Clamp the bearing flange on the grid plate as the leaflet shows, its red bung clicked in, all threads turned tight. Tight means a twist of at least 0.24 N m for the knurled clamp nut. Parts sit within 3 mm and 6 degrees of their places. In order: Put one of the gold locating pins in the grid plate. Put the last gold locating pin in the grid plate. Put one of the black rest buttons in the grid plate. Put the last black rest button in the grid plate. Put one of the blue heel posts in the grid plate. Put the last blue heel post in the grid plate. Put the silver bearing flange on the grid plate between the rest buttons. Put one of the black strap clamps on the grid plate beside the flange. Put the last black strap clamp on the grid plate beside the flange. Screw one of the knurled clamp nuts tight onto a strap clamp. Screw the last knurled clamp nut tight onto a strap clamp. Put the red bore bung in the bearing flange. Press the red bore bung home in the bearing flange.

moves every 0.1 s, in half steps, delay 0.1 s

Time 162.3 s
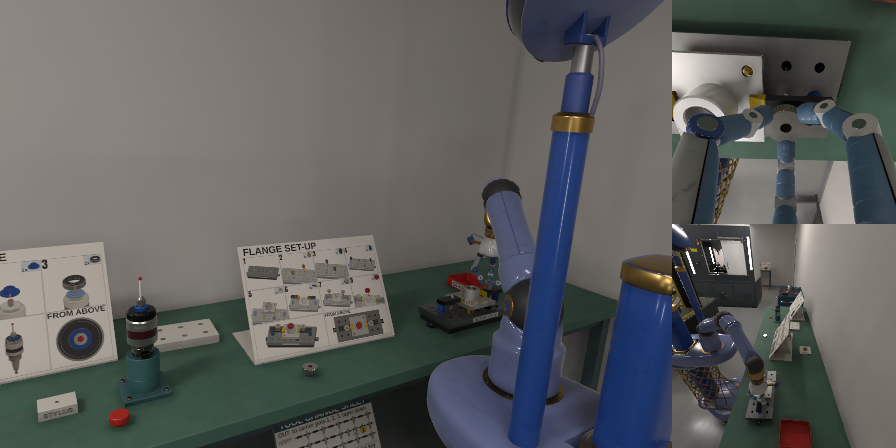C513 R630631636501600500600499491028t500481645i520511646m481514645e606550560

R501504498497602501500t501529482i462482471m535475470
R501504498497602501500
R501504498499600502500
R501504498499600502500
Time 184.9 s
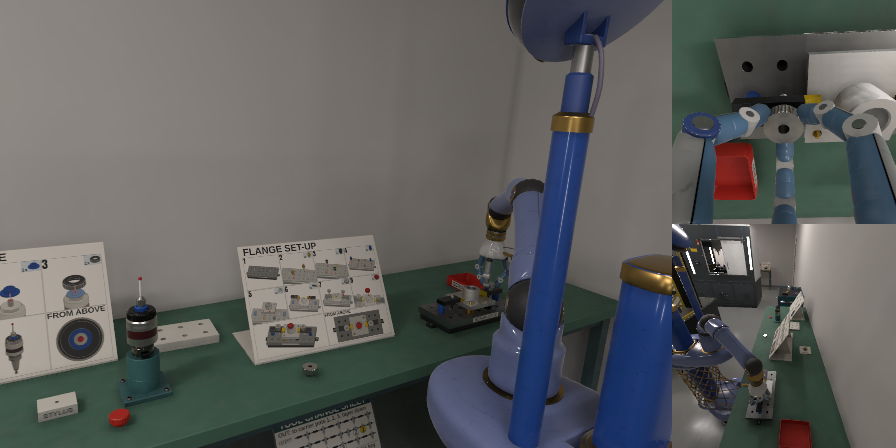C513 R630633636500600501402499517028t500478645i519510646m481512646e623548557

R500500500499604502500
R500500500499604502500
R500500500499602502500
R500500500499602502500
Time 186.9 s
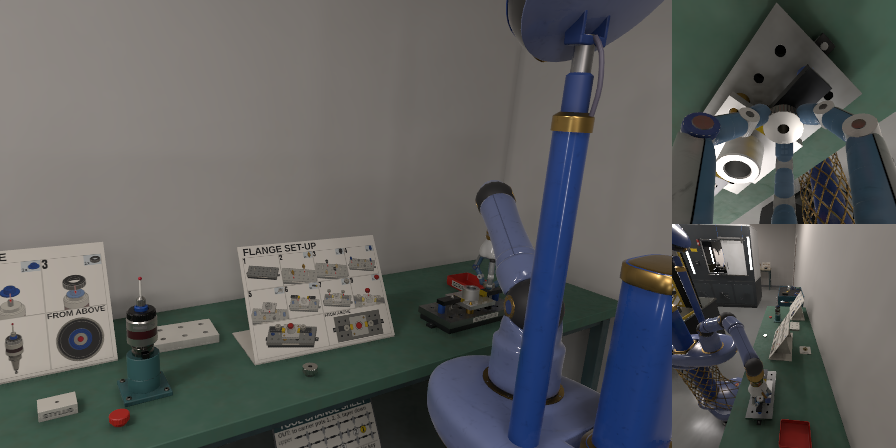C513 R630633636500600500554500416028t500478645i519511645m481511645e603552561

R498502499499600502500
R498500499500582500500
R498500499500562500500
R498502499500534500500
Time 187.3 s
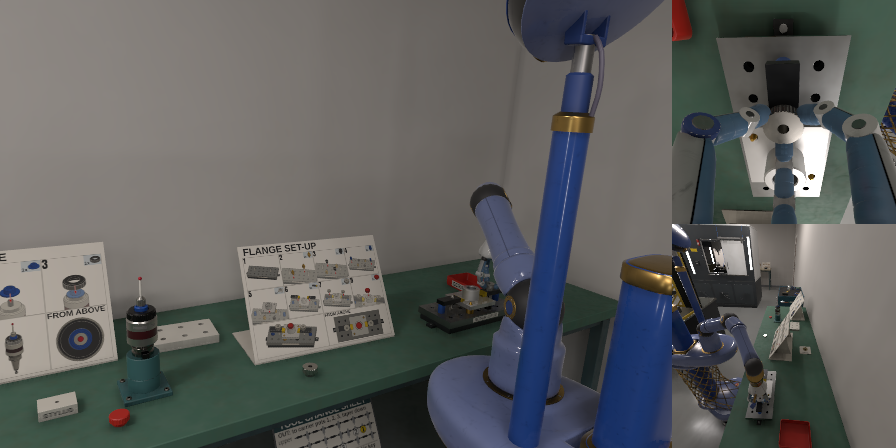C513 R630633636500600500493500400028t500478645i518511645m481511646e600554562

R498502499500510500500
Rt500527485i466482475m533478475
Rt500530482i463481471m536477471
Rt500523488i470484480m529481480
Rt500508497i489494495m511493495
R498500499500498500500t500499500i501500500m500500501
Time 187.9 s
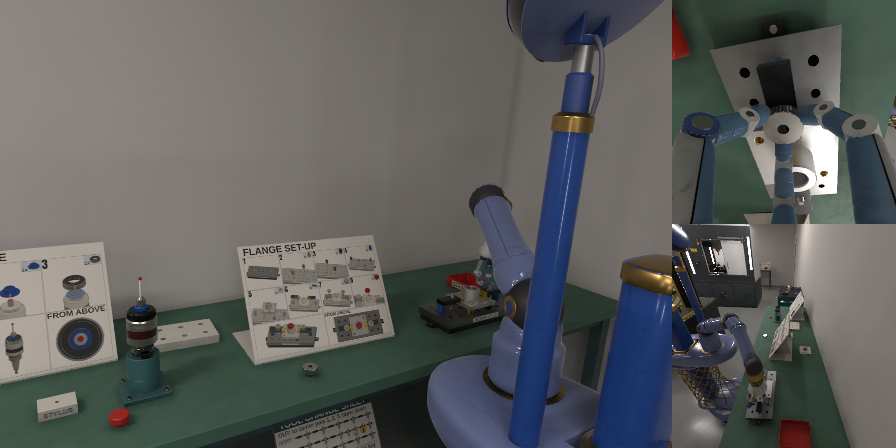C513 R630633636500600500488500401029t500477645i519511645m480511646e600554562

Rt500499500m499501500
R499502502500496500500t500499500i501501500m499501500
R500502500t500499500i501501500m499501500
R500500500500494500500t500497500i502502500m497502500
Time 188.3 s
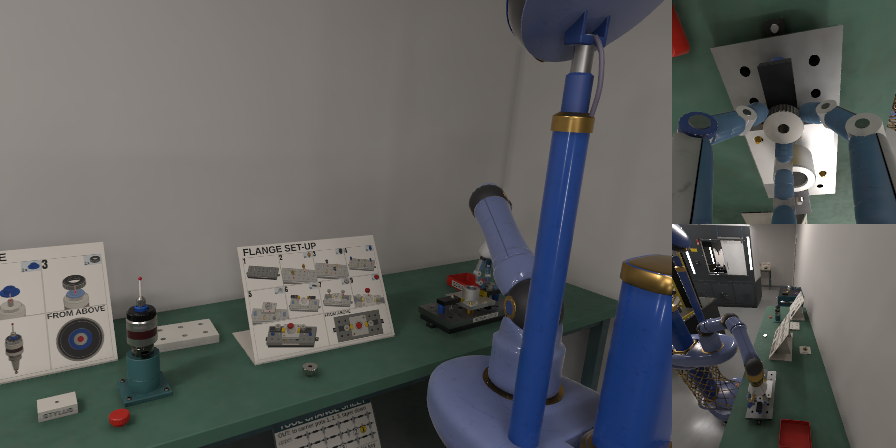C513 R630633636500600500490500400034t500475646i521512646m478512646e600554562

R500500500500478500500t500497499i502502499
R500500500500456500500i502501500
R500498500501428498500t500499500i503501500m498501500
R500498500501406498500t500499501i503501501m498501500
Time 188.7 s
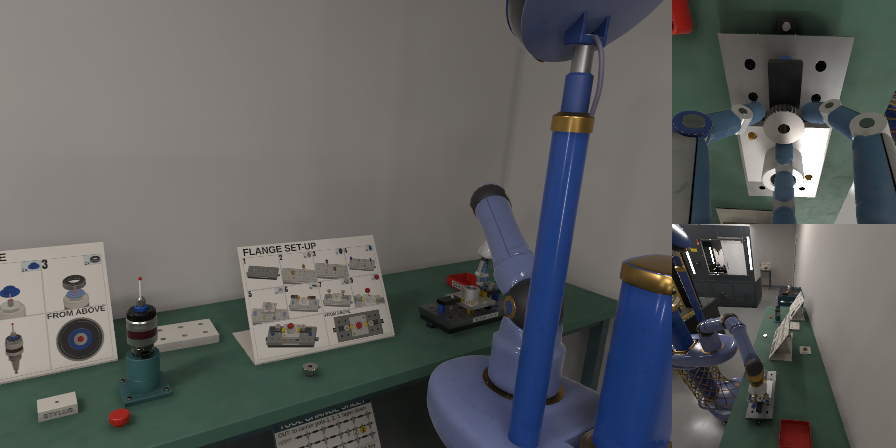C513 R630633636500600500524500403040t500472645i524514646m476514646e601553561

R501498498501398498500t500498501
R501498498501396498500
R500498500500398500500
R500498500500398500500i501501500m499500500
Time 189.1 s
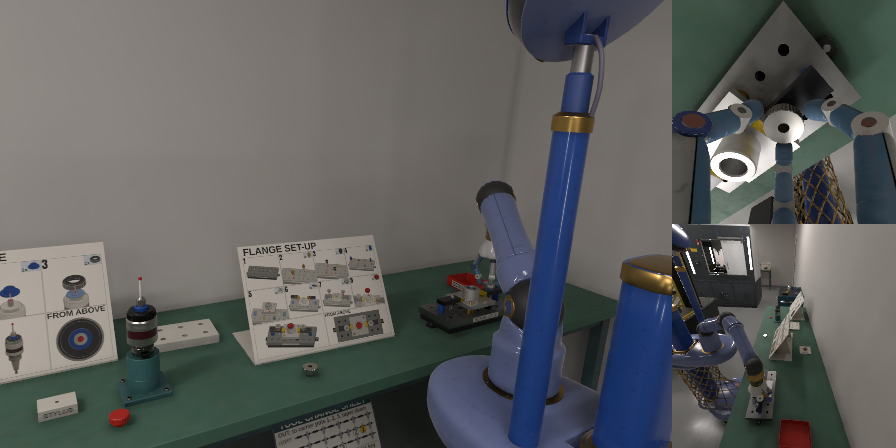C513 R630633636500600500586500449043t500470646i526515646m474515646e605551560

R502498501501396498500
R500498500501398498500
R500500500500398500500
R500500500500396500500
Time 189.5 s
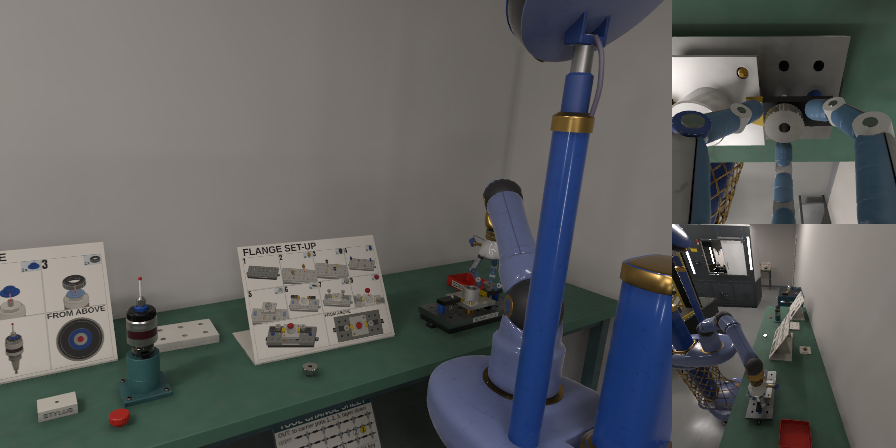C513 R630633636500600500597500525044t500470646i526515646m474515646e609549560

R500498500500396500500
R501498498501398498500
R500500500501398498500
R500500500500398500500
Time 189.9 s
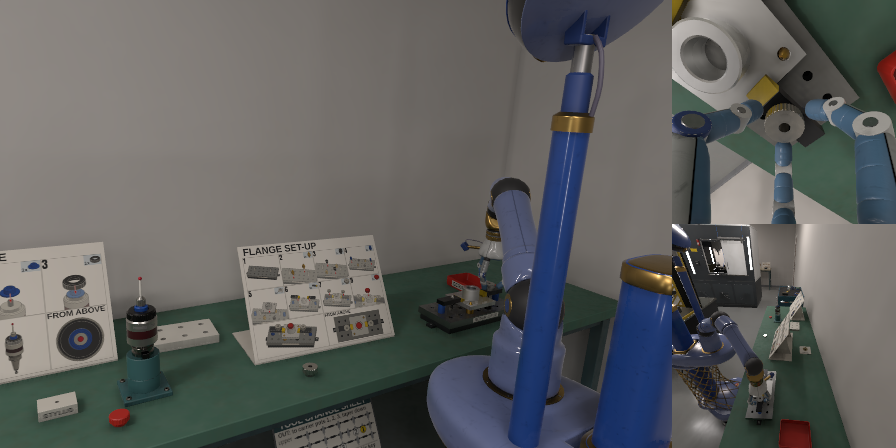C513 R630633636500600501550499587045t500470646i526515646m474515646e613548559

R500500500500398500500
R501500498501396498500
R501498498501396498500
R498498499500398500500
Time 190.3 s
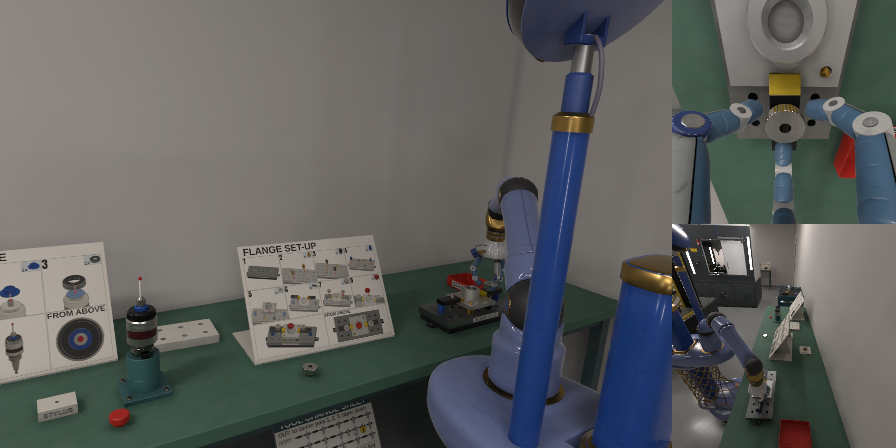C513 R630633636500600501473499596045t500470646i526515646m474515646e617547558

R500500500500398500500
R500500500501398498500
R500500500501398498500
R500500500501398498500
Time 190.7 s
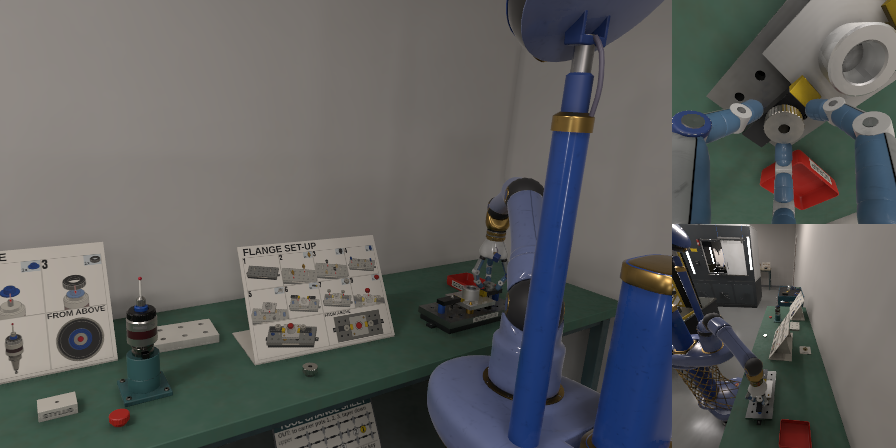C513 R630633636500600501413499548045t500470646i526515646m474515646e621548557

R500500500501398498500
R500500500501398498500
R500500500501396498500
R498498499501400498500
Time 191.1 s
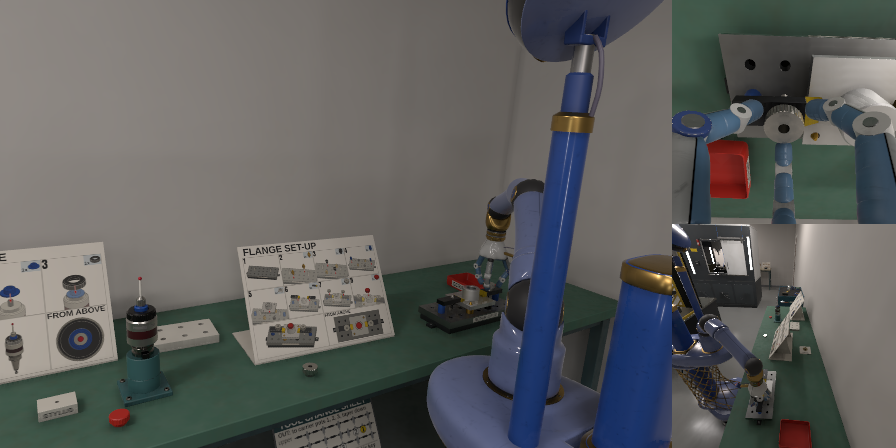C513 R630633636500600501404500471045t500470646i526515646m474515646e625548557

R501498498500418500500
R501500498500438500500
R500500500500466500500
hold
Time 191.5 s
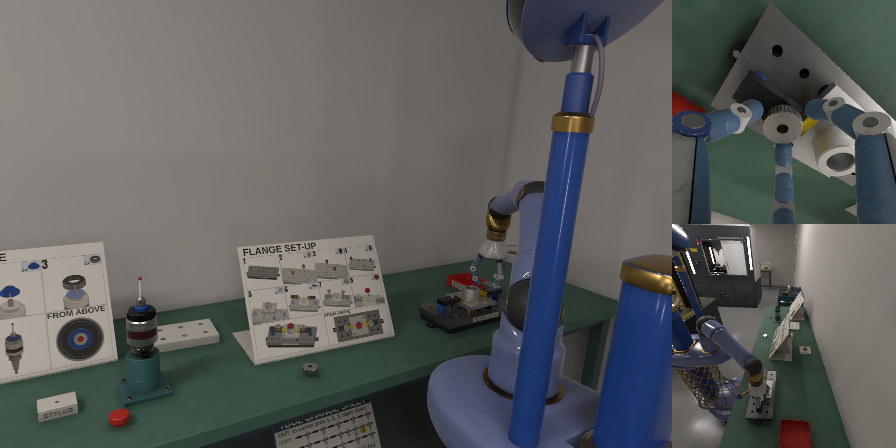C513 R630633635499600500428500431045t500470646i526515646m474515646e628549556

hold
hold
Rt500503500i496498500m504498500
hold
R500500500500502500500t500503500i496498500m504498500
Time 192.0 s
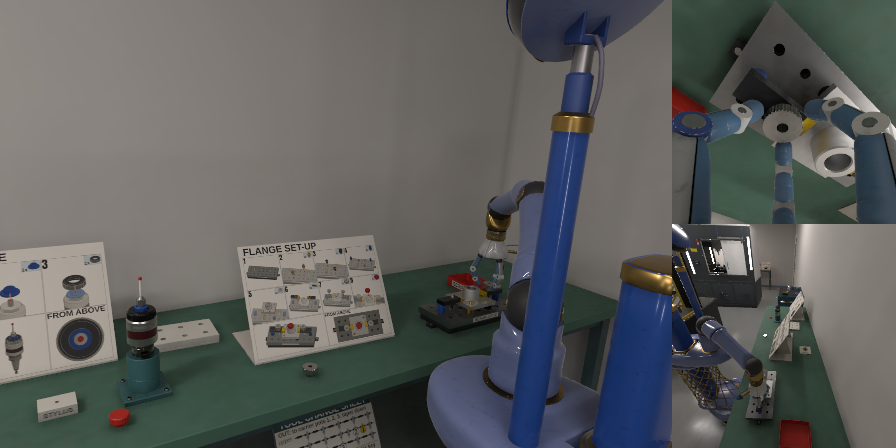C513 R630633636499600500428500431039t500472646i524514646m476514646e628549556

Rt500503500i496498500m504498500
R500500500500502500500t500503500i496498500m504498500
R500500500500506500500t500503500i496498500m504498500
R500500500500522500500t500498500i496497500m499500500
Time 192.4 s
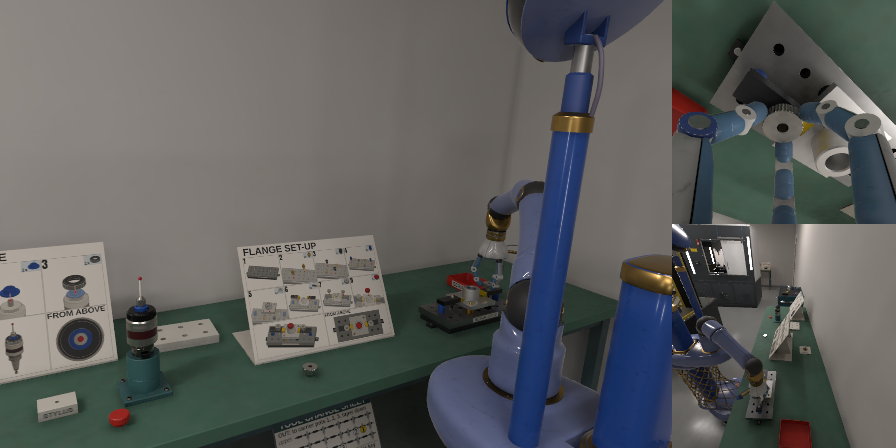C513 R630633636499600500426500433033t500474646i520512647m479512647e628549556

R500502500500544500500t500511496i486491493m515491493
R500502500500570500500t500523489i472484481m529483481
R500500500500590500500t500531482i463480469m538477469
R500500500499598502500i463481470
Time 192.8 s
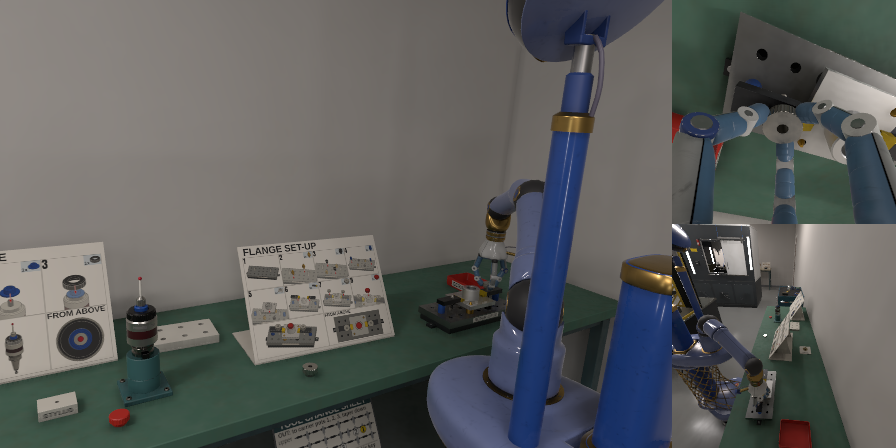C513 R630633636500600501403500476028t500477645i519509645m481512646e625548557

R500498500499600502500t500529483
R500498500499598502500m536477471
R501498498499600502500
R501498498499600502500
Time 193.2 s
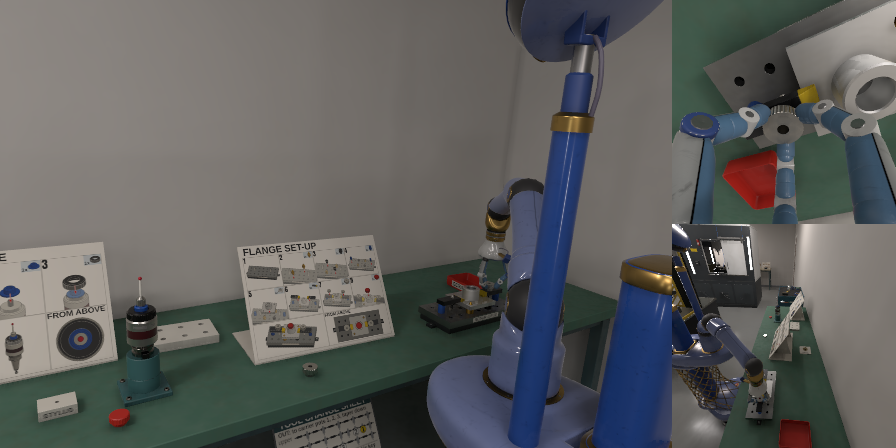C513 R630633636500600501413499550028t500478645i519509645m481513646e621548557

R501498498499600502500
R501498498499598502500
R501498498499600502500
R501498498499600502500
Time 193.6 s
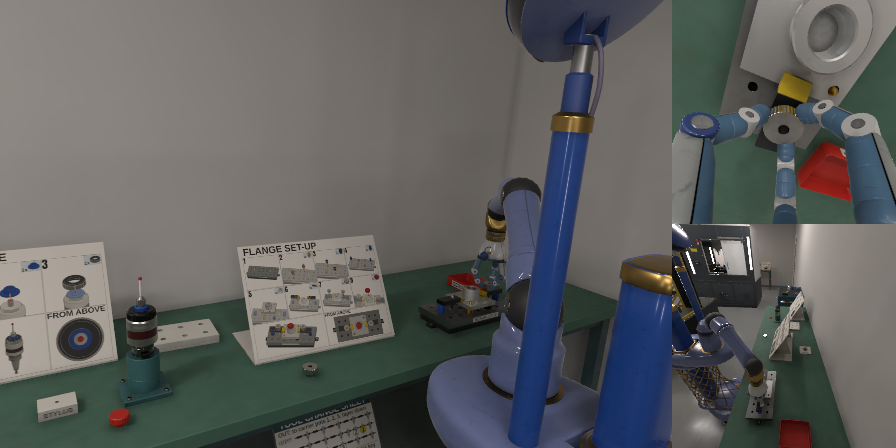C513 R630633636500600501473499596028t500478645i519509645m482513646e617548558

R501498498499598502500t500528484i462482471m535475471
R501498498499598502500
R501498498499600502500
R501498498499600502500
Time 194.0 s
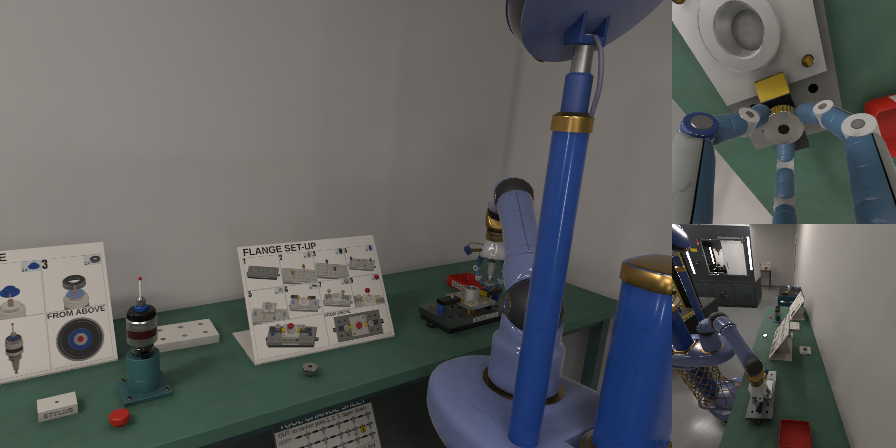C513 R630633636500600501547499588028t500478645i519510646m481513646e613548559

R501498498499600502500
R499498497499600502500
R499498497499600502500
R499498497499600502500
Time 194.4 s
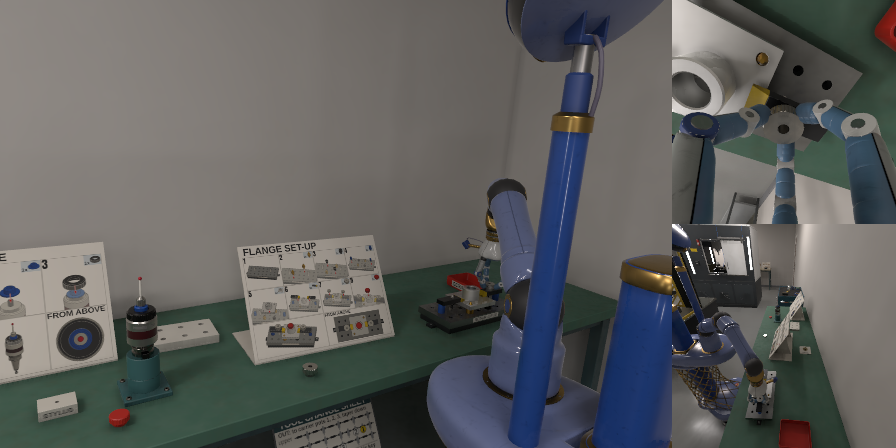C513 R630633636500600501595500531028t500478645i520509646m482513645e609549560

R499498497499598502500i461484470m534475471
R499498497499600502500
R500498500499598502500i459488470m530472472
R500498500500582500500i457490471m527469473
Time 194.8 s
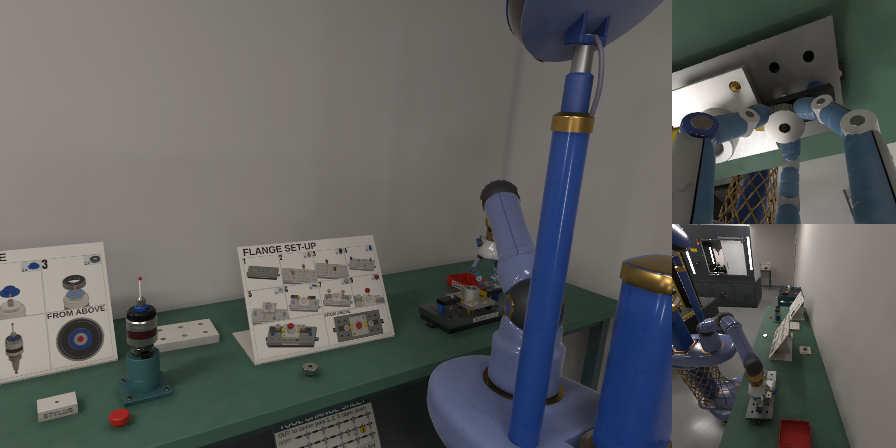C513 R630633636499600501591501458028t500478645i521503645m488519645e605551560

R499498497500560500500i457494471m526465472
R499496494500534500500t501528484i458498473m524462472
Rt501528483i458501473m522460471
Rt501528483i457503473m521458471
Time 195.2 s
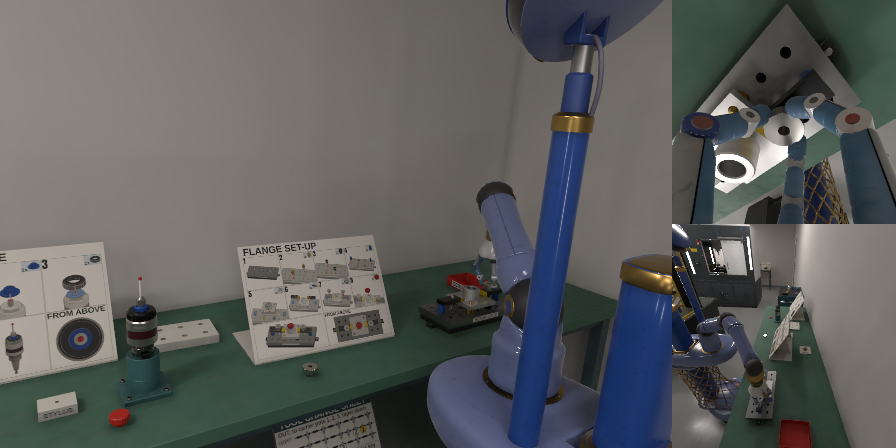C513 R630634636500600501575501434027t500478644i521499644m491521644e604551561

Rt501528483i457504473m520457471
Rt501522488i463497477m522465474
Rt500508497i486500495m509490495
Rt500499500i500501500m500501500
R499496497500500500500t500499500i500501500m498500500
R499496497t500498500i500502500m497500501
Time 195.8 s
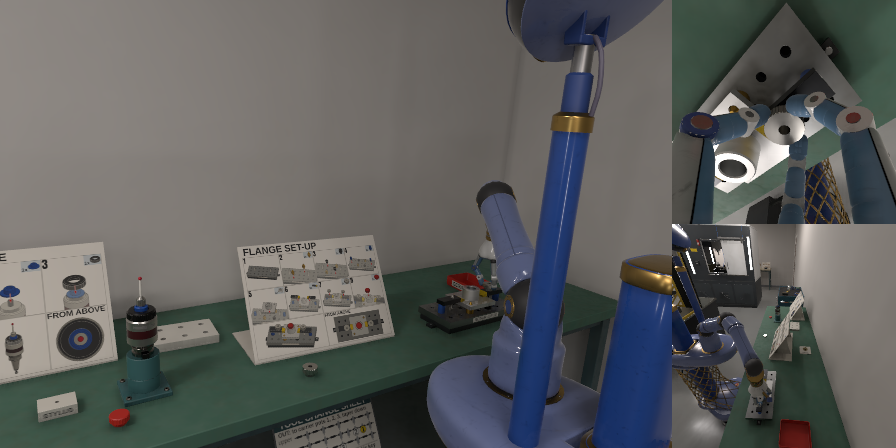C513 R630633636500600501575501434031t500477645i524498645m491523644e604551561

Ri500502499m497500500
R501494498t500494500i504506500m491501501
R501480498t500491501i508510501m486498502
R501466498i506515502m487497502
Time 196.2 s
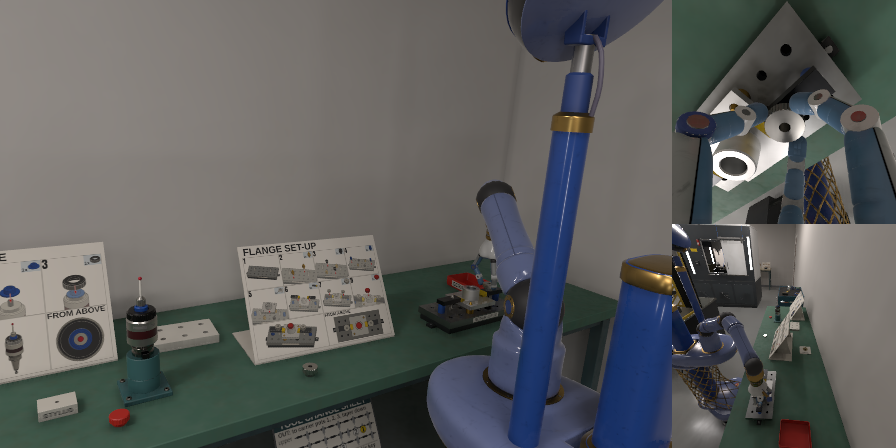C513 R630632636500600501575501434039t500472645i527502644m485523645e604550560

R497458498500494500500t500497501i502513501m490495501
R493460493500490500500i499507501
R473476478500486500500i498503501
R452494460498482499500m498499500
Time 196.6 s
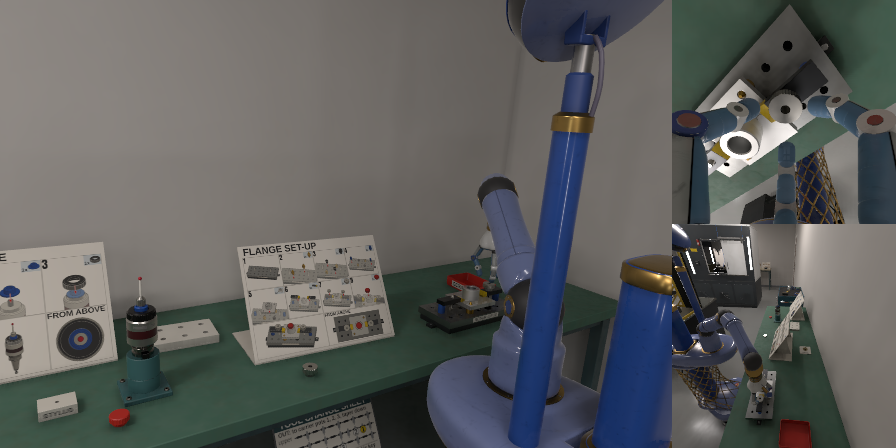C513 R629624634500600501579501438050t500467646i530516646m473518646e602545557

R433504446498478499500
R422508437500476500500
R419508433500474500500
R418508432498474499500
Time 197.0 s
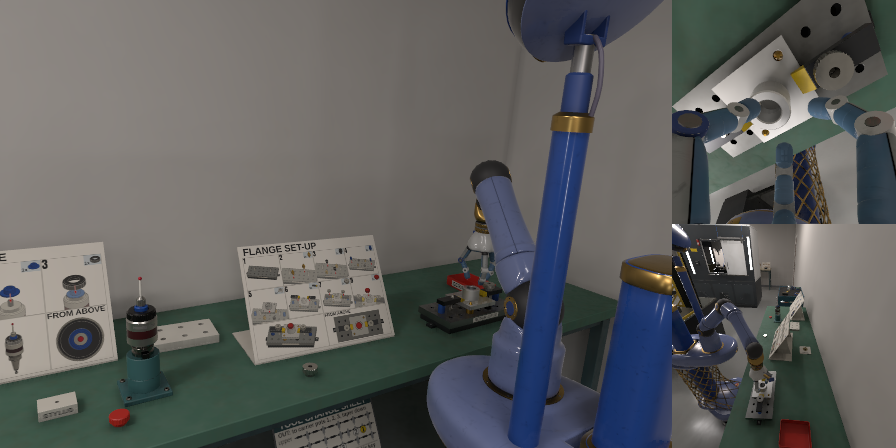C513 R614625622500600501588501453050t500467646i529517647m471517646e593533545

R418508432498474499500
R418510432497474501500
R418508432497474501500
R418508434500474500500
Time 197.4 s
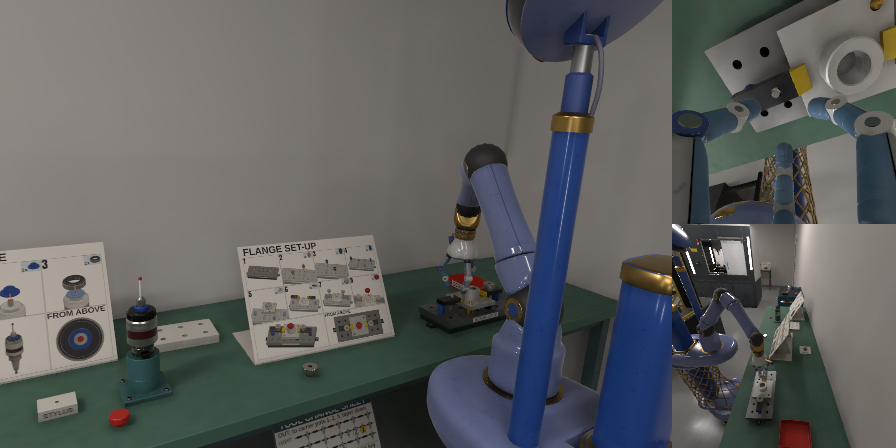C513 R595627607500600501596500472050t500467646i529517647m471517646e587524534

R418508432500474500500
R418508432497474501500
R419508433497474501500
R417510433498474499500
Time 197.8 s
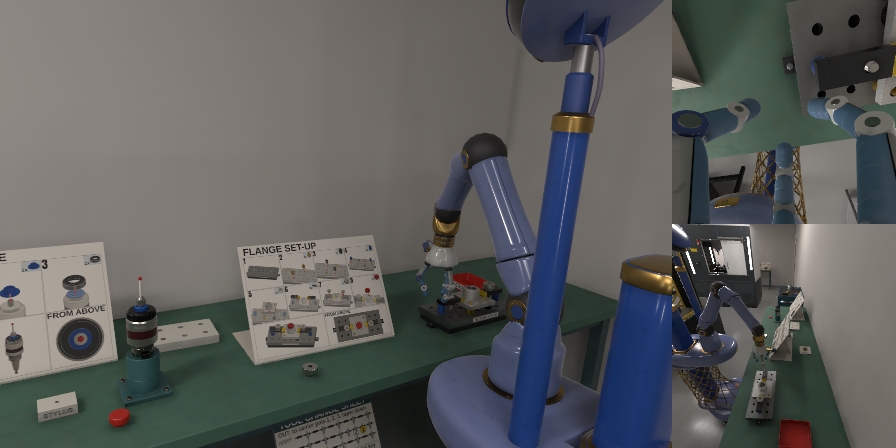C513 R577629592500600501600500492050t500467646i529517647m471517646e583519523

R418510432498474499500
R418508432499474502500
R419508433499474502500
R419508433500474500500
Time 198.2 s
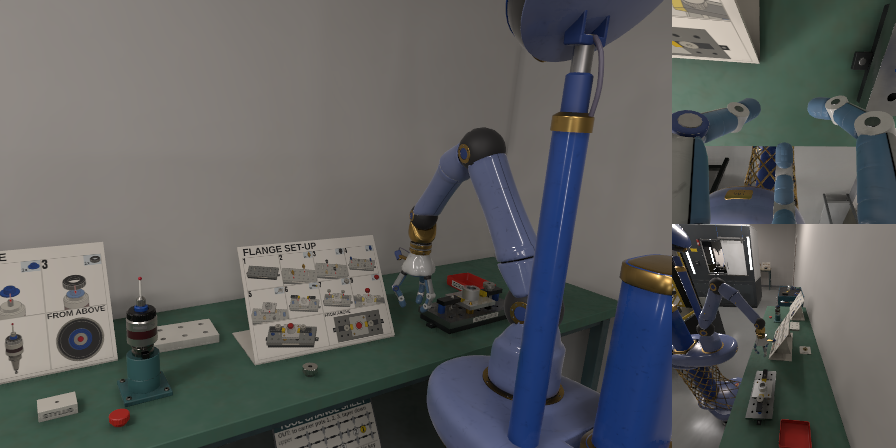C513 R559631577500600501599500512050t500467646i529517647m471517646e579517515

R418510432500474500500
R418510432497474501500
R419508433497474501500
R418508432500474500500
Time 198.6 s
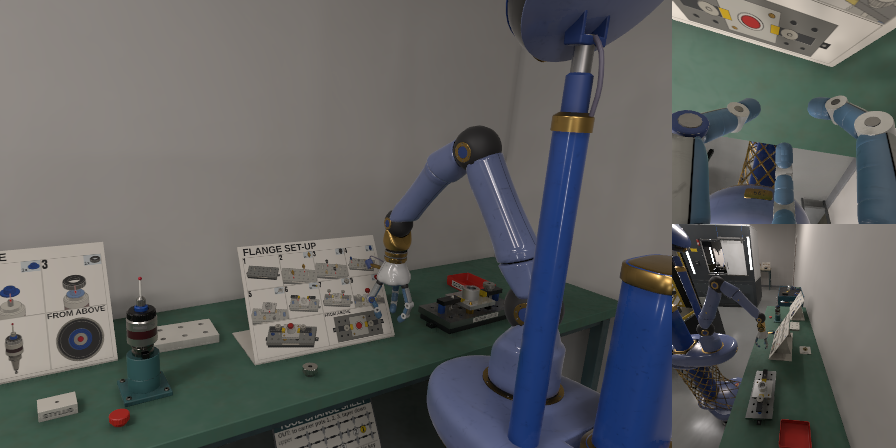C513 R541633562500600501595500532050t500467646i529517647m471517646e574517510

R418508432500474500500
R419508433499474502500
R419510433499474502500
R419510433499474502500
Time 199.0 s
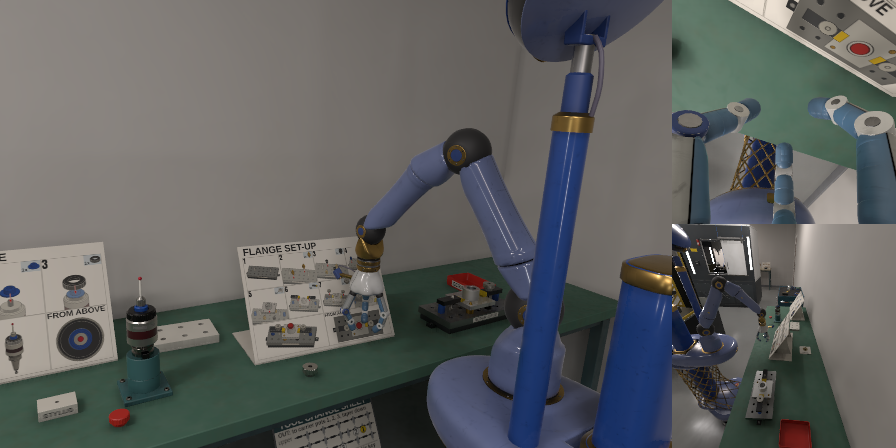C513 R523635547500600501587499550050t500467646i529517647m471517646e567519505

R418508432499474502500
R419508433499474502500
R425508436500476500500
R432510443500478500500
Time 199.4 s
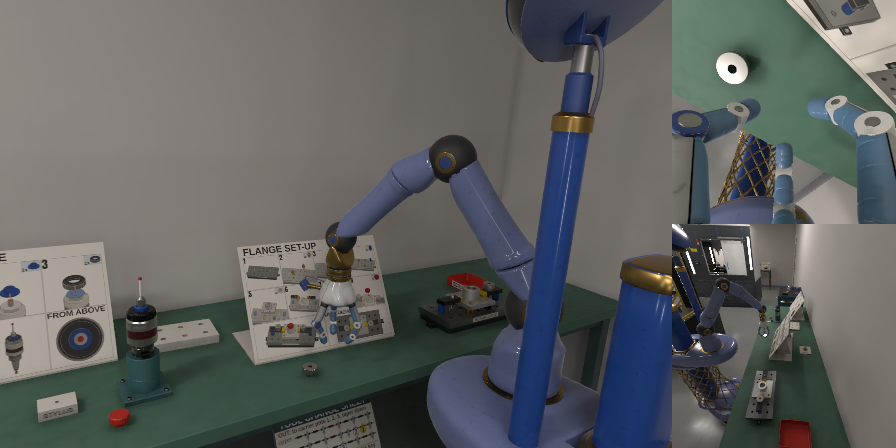C513 R505638532500600501575499566050t500467646i529517647m471517646e559524501

R455516462499482502500
R478522482499488502500
R492514495499494502500
R498504499
